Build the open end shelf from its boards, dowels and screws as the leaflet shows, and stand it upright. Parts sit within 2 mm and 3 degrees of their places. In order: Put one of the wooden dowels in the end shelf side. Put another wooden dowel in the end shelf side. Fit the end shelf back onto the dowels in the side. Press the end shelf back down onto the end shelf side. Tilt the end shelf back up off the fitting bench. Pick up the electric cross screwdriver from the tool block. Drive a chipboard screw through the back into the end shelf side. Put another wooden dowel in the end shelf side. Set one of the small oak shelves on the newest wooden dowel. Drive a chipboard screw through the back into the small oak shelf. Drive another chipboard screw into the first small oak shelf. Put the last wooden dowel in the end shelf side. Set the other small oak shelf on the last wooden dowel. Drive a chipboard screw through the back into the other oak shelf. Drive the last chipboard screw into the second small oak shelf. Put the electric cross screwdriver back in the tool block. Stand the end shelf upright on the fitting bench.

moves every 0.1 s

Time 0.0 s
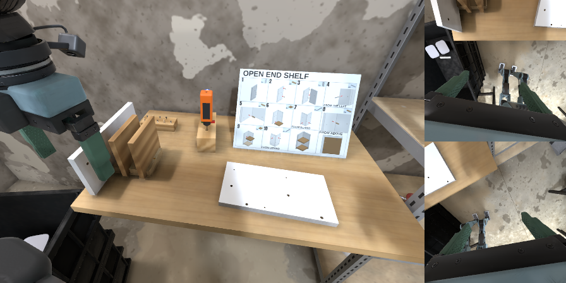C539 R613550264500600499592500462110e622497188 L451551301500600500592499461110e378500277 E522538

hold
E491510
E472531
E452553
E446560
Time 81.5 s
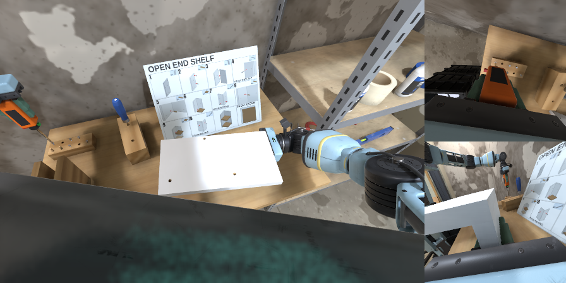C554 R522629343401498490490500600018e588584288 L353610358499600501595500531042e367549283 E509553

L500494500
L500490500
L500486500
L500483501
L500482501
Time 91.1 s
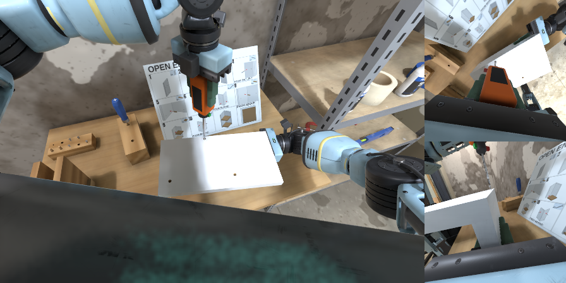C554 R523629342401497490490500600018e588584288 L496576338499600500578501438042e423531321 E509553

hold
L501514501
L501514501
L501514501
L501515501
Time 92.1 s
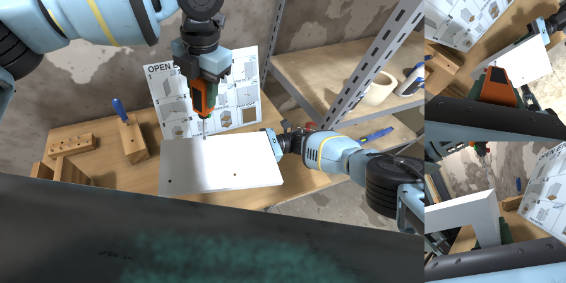C554 R523629342401497490490500600018e588584288 L496577338499600500579501438042e422532321 E509553

hold
L501515501
hold
L501515501
L501515501
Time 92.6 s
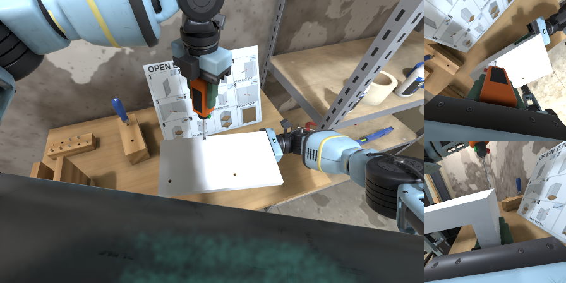C554 R523629342401497490490500600018e588584288 L496577338499600500579501438042e422532321 E509553

L501515501
L501515501
L501515501
L501515501
L501516501
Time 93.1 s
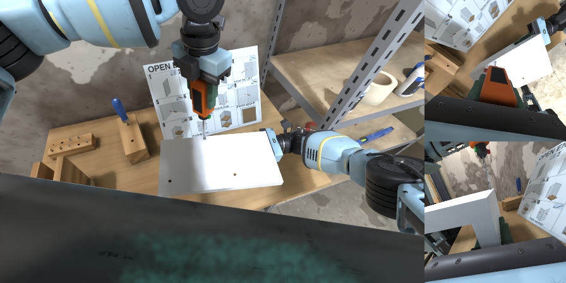C554 R523629342401497490490500600018e588584288 L496578338499600500579501438042e422532321 E509553

hold
hold
hold
L501515501
L501515501
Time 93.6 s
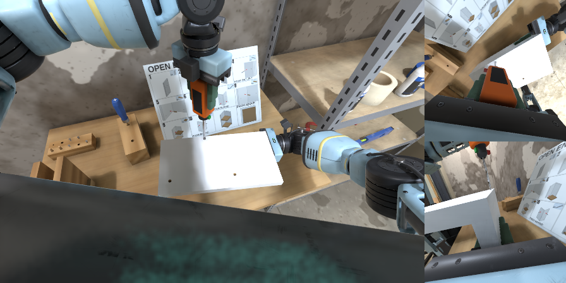C554 R523629342401497490490500600018e588584288 L496578338499600500579501439042e422532321 E509553

L501516501
hold
hold
hold
hold
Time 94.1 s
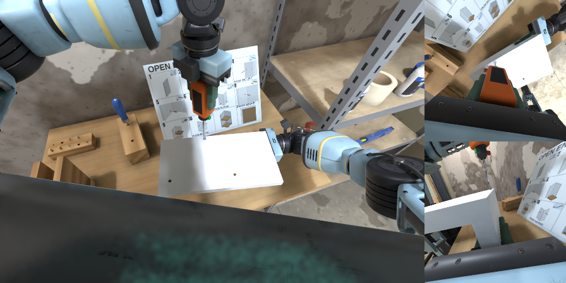C554 R523629342401497490490500600018e588584288 L496578338499600500579501439042e422533321 E509553

L501516501
hold
hold
hold
hold
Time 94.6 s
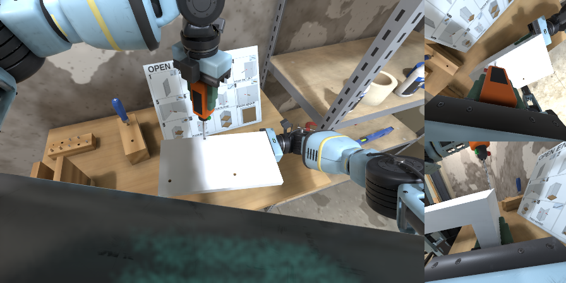C554 R523629342401497490490500600018e588584288 L496579338499600500579500439042e422533321 E509553

hold
hold
L501515500
hold
L501516501500502499500
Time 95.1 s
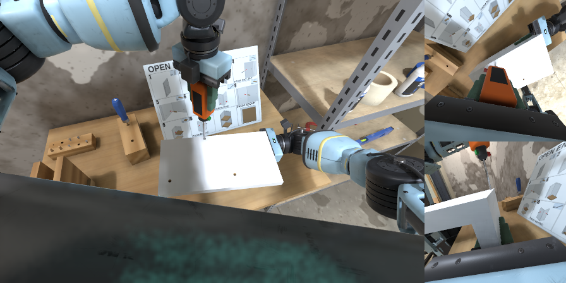C554 R523629342401497490490500600018e589584288 L496579338499600500579501439042e422533321 E509553

hold
hold
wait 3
L501510501
L501504501
L501498500
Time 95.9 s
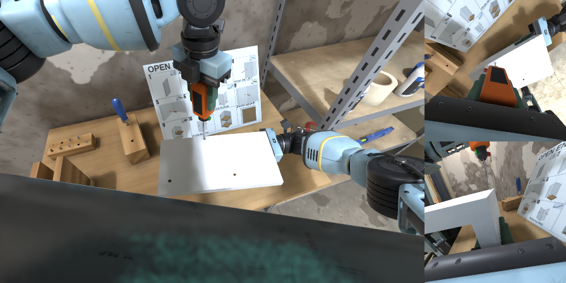C554 R523629342400497490490500600018e589584288 L496579338499600500580501439042e422533321 E509553

L501490500
L501475500
L500466500
L500477500
hold
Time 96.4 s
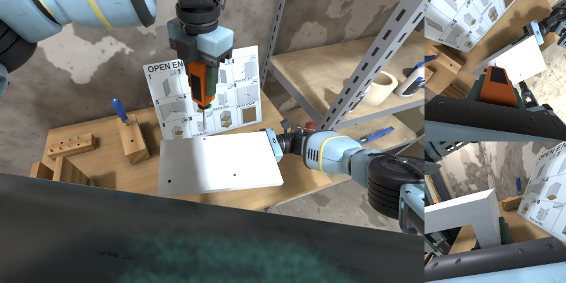C554 R523629342400497490490500600018e589584287 L496568337500600501578500437042e423528320 E509553

L500501501
hold
hold
hold
L500502500
hold
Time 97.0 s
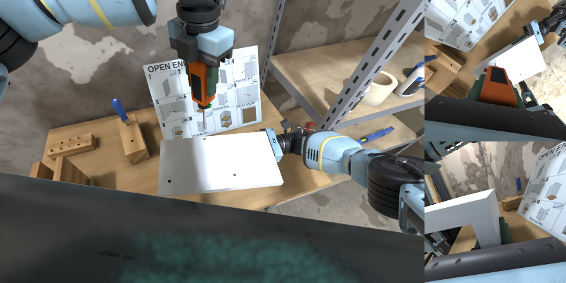C554 R523629342400497490490500600018e589584287 L496568337500600500578500437042e423528320 E509553

L499502501
hold
hold
hold
L479499494500494500500
L458498488500489500500e458498488
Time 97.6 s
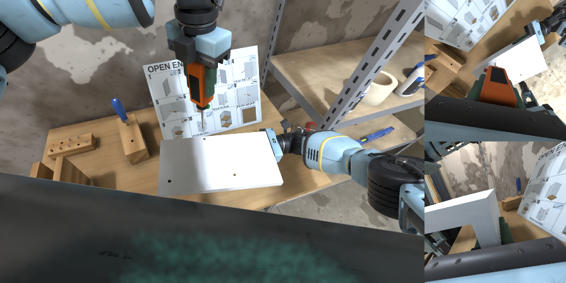C554 R522629342400497490490500600018e589584287 L493568337500600500580500440042e419528319 E509553

L447497486500487500500e450498483
R499502498 L447497486499486500500e451501480
R499496498499500502500 L449498486499486500500e453503477
R499490498500500502500 L450497486500486500500e454503474
R500484498502500503500 L449496485500486500500e456503471
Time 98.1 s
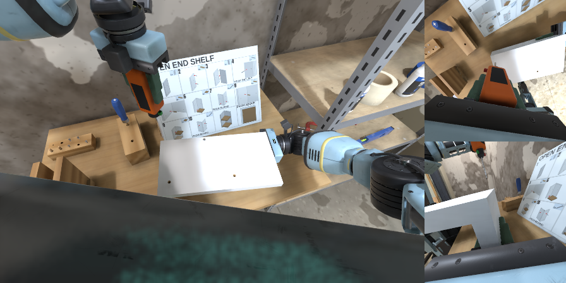C554 R522629341400498491491499600018e591583287 L465567329501600501593500462042e393529307 E509553

R500482498504500505500 L448497484500486501500e457504467
R500486496509499507500 L449497484499486501500e460505464
R500493495513500507500 L449497485499487500500e463506462
R500499493515500507500 L449499486499487500500e465508460
R501501492516500507500 L449499485499486501500
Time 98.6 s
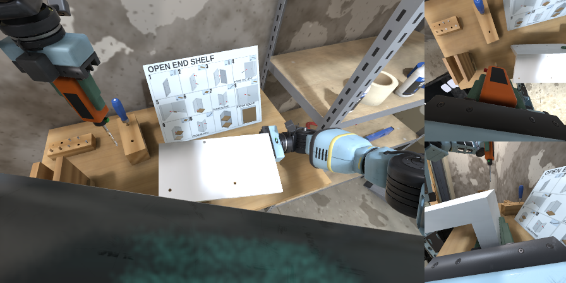C554 R523626339401498490490476596018e596581285 L438566321501600500599499487042e372532288 E509553

R501498492516500507500 L449495485500486501500
R501502490515501506500 L449497484500487501500
R500504488515501506500 L449498485500487500500
R501503489516500506500 L450497485500486500500
R501502489516500507500 L449497485499486500500
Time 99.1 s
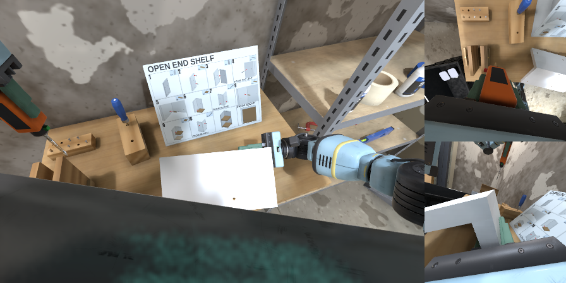C554 R523627335401499489492446584018e600583282 L413565314500600501600499510042e359538264 E509553

R501499488516500507500 L450497485499486501500
R501492487515500507500 L450497485500487501500
R501485487515500506500 L453497486500488501500
R501479487516500507500 L471498490500492500500
R502477487517500507500 L490499496
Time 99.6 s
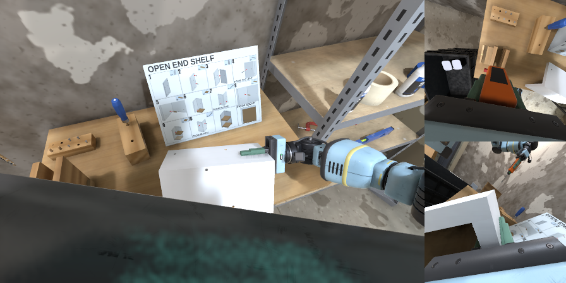C554 R524624329401499489494418557018e608582278 L386564307500600500594500534042e355543245 E509553

R502477487516500507500
R502479487516500507500
R502480486516499507500
R501482486517499506500
R501483486517500506500
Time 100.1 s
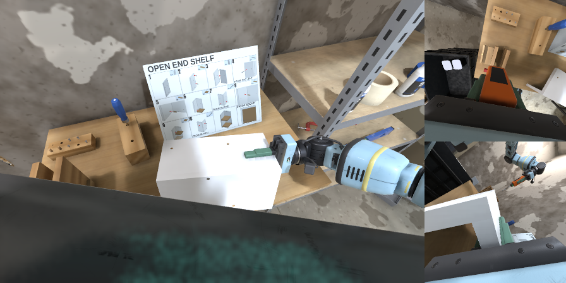C554 R524614322401500488497403524018e617579271 L386564307500600500594500534042e355542245 E509553

R501485487515500507500
R501491491509500506500
hold
L500499500
R500496500
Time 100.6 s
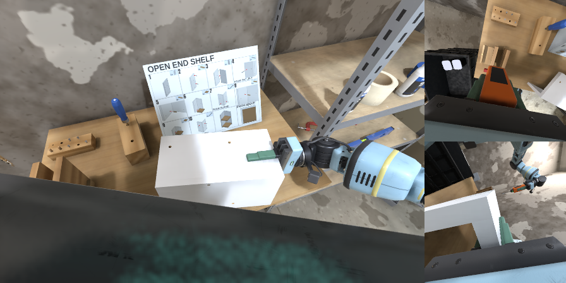C554 R525611318401500488499400508018e620579268 L386564307500600500594500534042e355542245 E509553

hold
R500496499500500505500
hold
L501498499
hold
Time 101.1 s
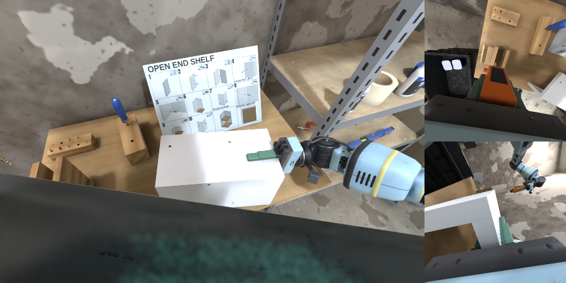C554 R525611318401500488500400507018e620579268 L386564307500600500594500534042e355542245 E509553

L500498499
hold
hold
R500493494507500505500
R501490489515500506500
R501489487518500506500
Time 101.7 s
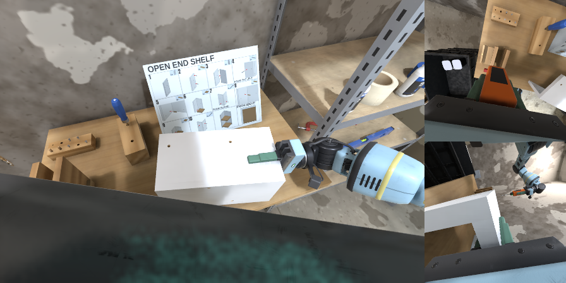C554 R525610316401500489501400492018e622579266 L386563307500600500594500534042e355542245 E509553

R502490487517500507500
R501491488517500507500e507498491
R501494488518500507500e506498492
R501496489518499506500e504503490
R501499489518499506500e503508488
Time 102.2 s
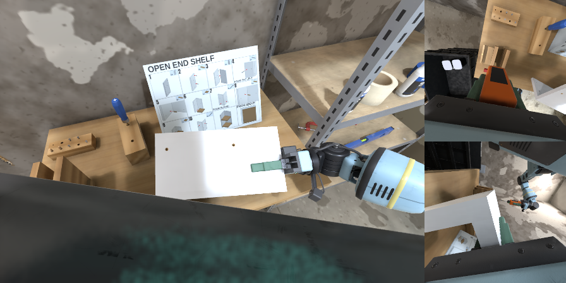C554 R526608310401501488504409458018e626578262 L386563307500600500594500534042e355542245 E509553

R501500490518500506500e502509488
R501502491518500507500e501511488
R501505491518500506500e500512489
R500506491518500506500e499512489
R500507493519500506500e498512490
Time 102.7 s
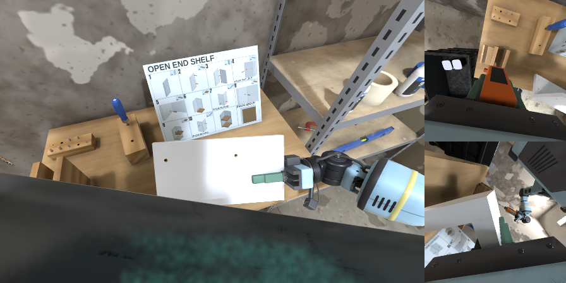C554 R526611306401502489506428431018e627582256 L386563307500600500594500534042e355542245 E509553

R500509494519499507500e496514491
R500513494519500507500e495515491
R500514495519500506500e494515491
R500515497519500506500e493515491
R499517497519500506500e491517492
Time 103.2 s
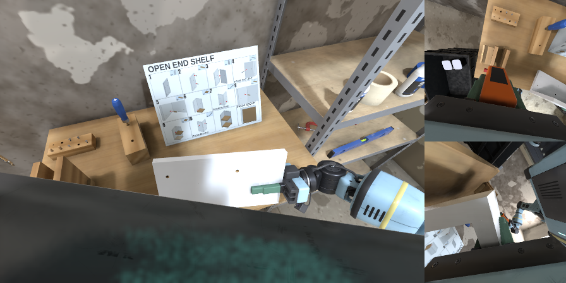C554 R527621303401502489509460409018e624588253 L386564307500600500594500534042e355542245 E509553

R499519498519500506500e490518493
R499521499519500506500e488518494
R499524500519500507500e486519495
R499524500518500507500e485518495
R499520500514500505500e487515495
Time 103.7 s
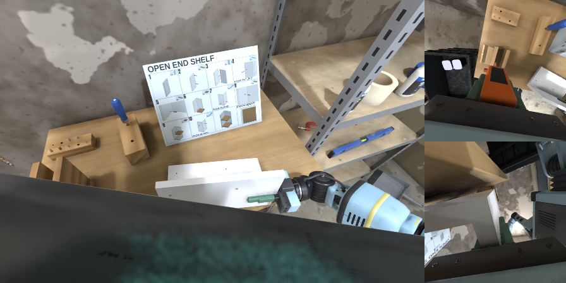C554 R526635303401502490510493401018e618597251 L386563307500600500594500534042e355542245 E509553

R499513500509500504500e490510496
R500507500505500505500e492508497
R500505499e493506497
R499503500e494504498
R499503500e495503498
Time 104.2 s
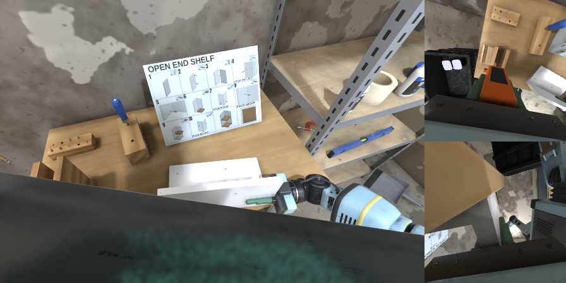C554 R526640304400502490510500400018e615600252 L386563307500600500594500534042e355543246 E509553

Re497504497
R500503499500500503500
hold
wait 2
R500498500500500504500
hold
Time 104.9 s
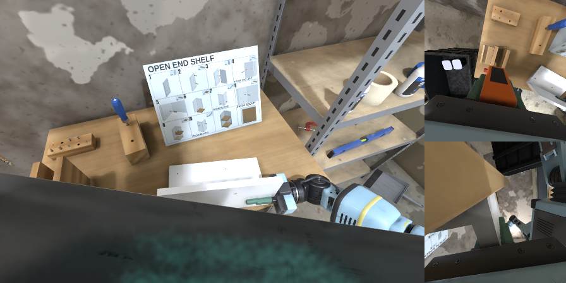C554 R526639304400501490510500400018e615600252 L386564307500600500594500534042e355542245 E509553

hold
hold
hold
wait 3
R500498500500500504530
R500500500500500500500
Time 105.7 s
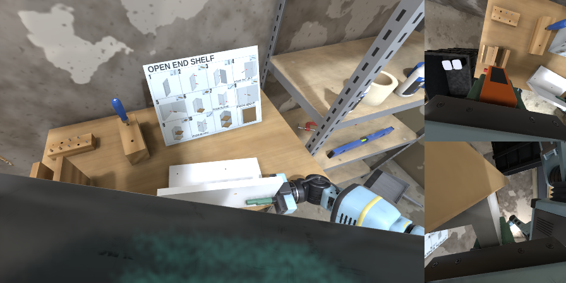C554 R526639304400500490510500400028e614600252 L386563307500600500594500534042e355542245 E509553

hold
hold
hold
R505499500500500500500
R513496500500500499500
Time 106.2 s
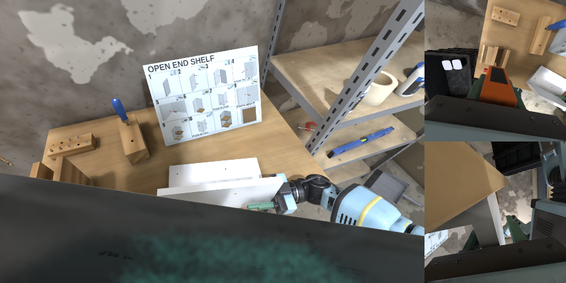C554 R527639304401502490510499400048e615600251 L386563307500600500594500534042e355542245 E509553

R517489501500500496500
R516480502501500492500
R515473502502500487500
R514468501502500484500
R514465502502500483500
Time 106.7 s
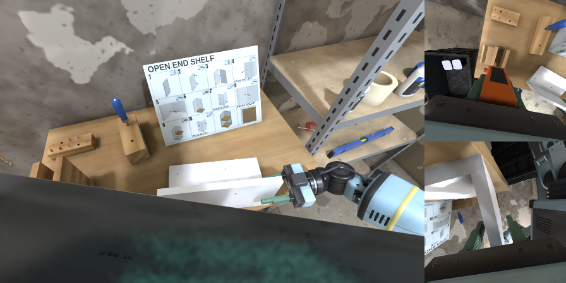C554 R535628304402520491510500400048e627587250 L386563307500600500594500534042e355542245 E509553

R515465502502500482500
R516465502502500482500
R517466502502500482500
R517466501502499483500e514461501
R517464499502499484500
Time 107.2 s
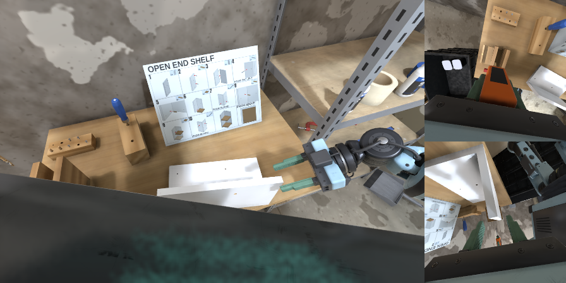C554 R544609305414551492510500400048e637565250 L386563307500600500594500534042e355542245 E509553

R515462493501500487500
R512461485500500492500
R509459478500500496500
R506458473
R505457471
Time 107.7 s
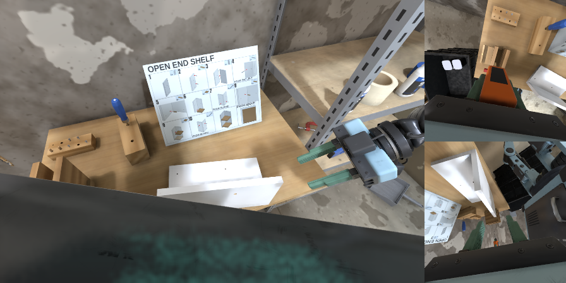C554 R549587296422562493509500400048e643552242 L386563307500600500594500534042e355542245 E509553

R505457471
R506457471
R506457471
R505457471
R505457471
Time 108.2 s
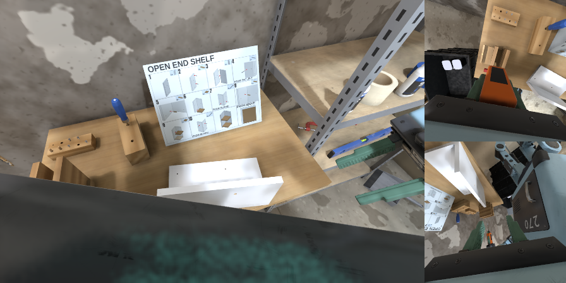C554 R552564280422563493509500400048e646544228 L386563307500600500594500534042e355542245 E509553

R505457471
R505457471
R505456471
R506456471
R509463468
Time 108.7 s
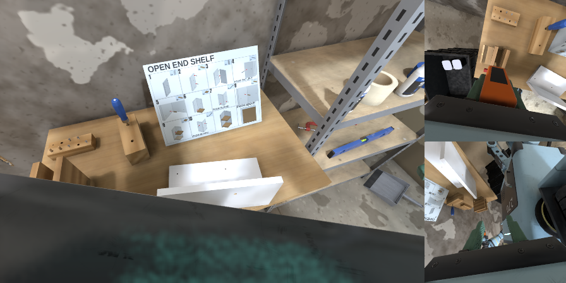C554 R555541264423563493509500400048e646539217 L386563307500600500594500534042e355542245 E509553

R515474465
R514486472
R507494487
hold
R500500502
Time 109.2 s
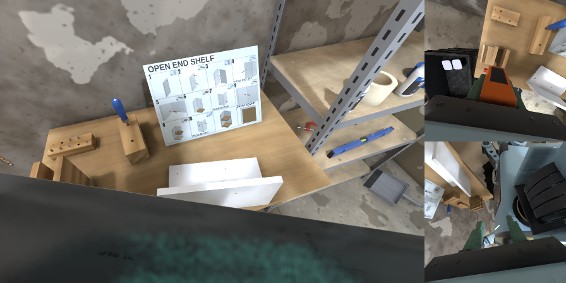C554 R560534253422562493509500400048e645538206 L386563307500600500594500534042e355542246 E509553

hold
B500500502
B501501508
B503503517
B504505526
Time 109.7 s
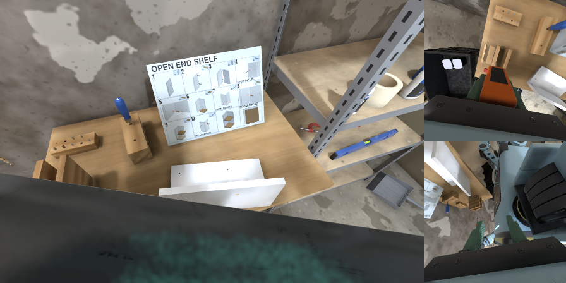C554 R560534253422562492510500400048e645538208 L386563307500600500594500534042e355542245 E509553

B505506534
B506507542
B507508549
B507509555
B508510562
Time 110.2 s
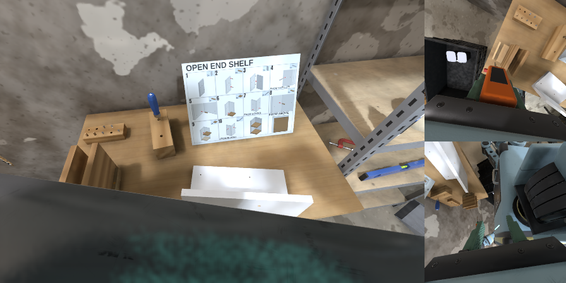C554 R560534253422562492510500400048e645538206 L386563307500600500594500534042e355542245 E509553

B509511567
B510512572
B510513576
B511513579
L500499500 B511514581
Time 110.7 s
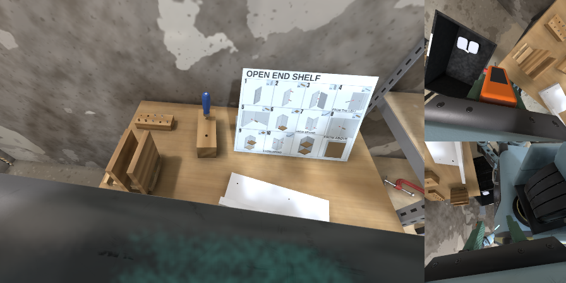C554 R560534253422562492510500400048e645538206 L386563307500600500594500534042e355542245 E509553

B511514582
B511514583
B511514582
B511514581
B510513579
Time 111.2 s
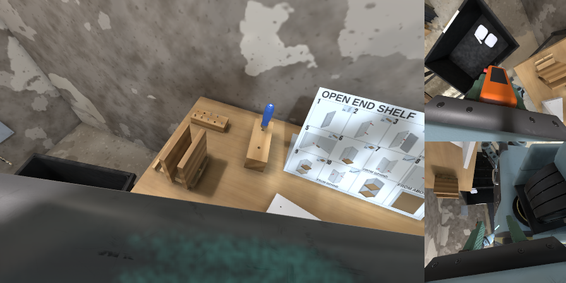C554 R560534253422562492510499400048e645538206 L386563307500600500594500534042e355542245 E509553

B510513576
B510512571
B509511566
B508510561
B507509555
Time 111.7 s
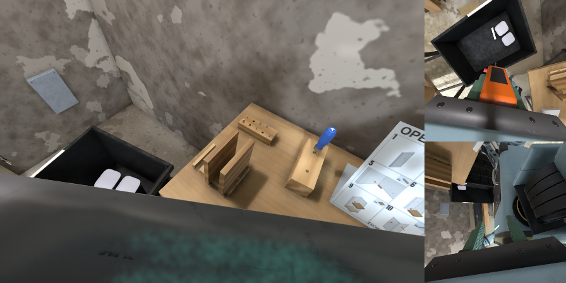C554 R560534253422562492510499400048e645538206 L386563307500600500594500534042e355542245 E509553

B507508549
B506507541
B505505533
B503504525
B502503517
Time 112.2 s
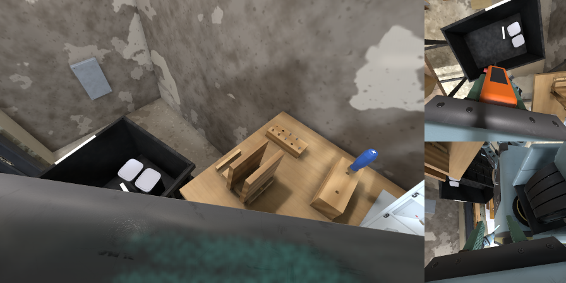C554 R560534253422562492510499400048e645538206 L386563307500600500594500534042e355542245 E509553

B501501508
hold
hold
hold
hold
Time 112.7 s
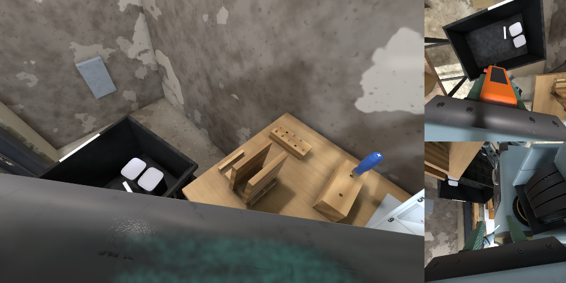C554 R560534253422562492510500400048e645538206 L386563307500600500594500534042e355542245 E509553

hold
R501515517501500495474
R503531534501500490500
R504537541501500489500
R504537541501500488500
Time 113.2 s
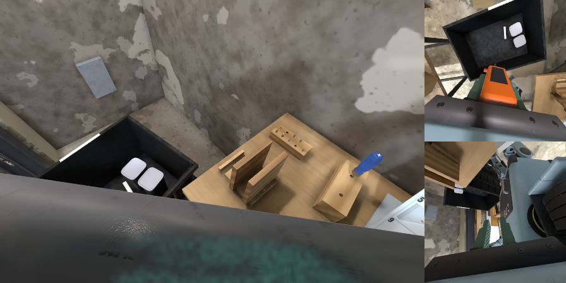C554 R560542262428569492510500401022e646539217 L386563307500600500594500534042e355542246 E509553

R504537540502500488500
R503536540502500488500
R504536541502500488500
R504536541502501488500e492508538
R504536541502501488500e491506536
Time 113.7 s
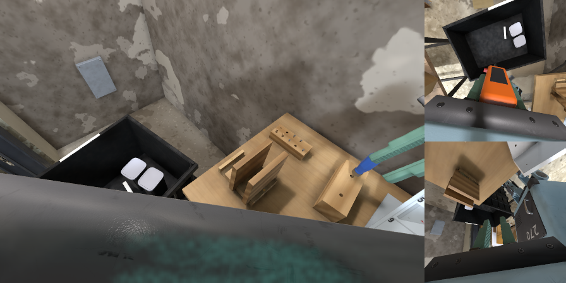C554 R563564286446584494510500401022e644543238 L386563307500600500594500534042e355542245 E509553

R504536540502500487500e489507536
R505536540502500487500e487509535
R505535541502500488500e486509533
R504536541502500488500e484509533
R504536541502500488500
